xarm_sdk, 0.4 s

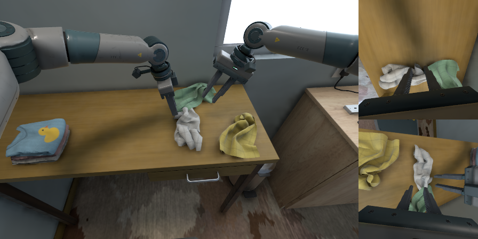R 640 -168 961, 0 44 -90, 26 86 43, 36. L 647 -26 900, 0 -21 -98, 100 8 -2, 40. Base. Head -5 49. Camera 135 -8 1419, 65 -5 -76, -8 -100 0
right.set_servo_cartesian([640.3, -167.9, 960.8, 154.5, -6.5, 166.3])
right.set_gripper_position(236)
left.set_servo_cartesian([647.3, -26.2, 900.2, -178.8, 11.9, 94.9])
left.set_gripper_position(263)
base.move(0.0, 0.0, 0.0)
head.move(-4.6, 48.7)

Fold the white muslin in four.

right.set_servo_cartesian([639.5, -167.6, 961.7, 154.4, -6.5, 166.3])
left.set_servo_cartesian([649.2, -33.0, 882.9, -179.5, 6.9, 92.7])
base.move(-0.1, 0.0, 0.0)
head.move(-4.7, 48.7)
